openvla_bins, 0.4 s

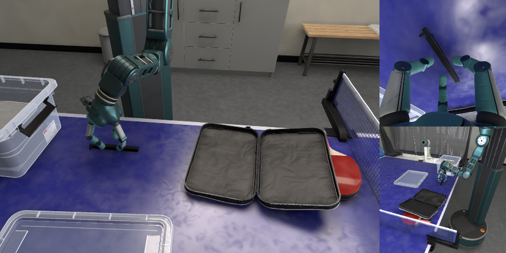R -243 49 838, 0 78 63, 91 -25 32, 46, tips 0 -30 152, 27 16 152, -27 16 152. Camera 601, 0 -78 -63

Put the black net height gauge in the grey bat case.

128 138 137 128 128 128 56 128 133 128 124 126 128 132 126 128
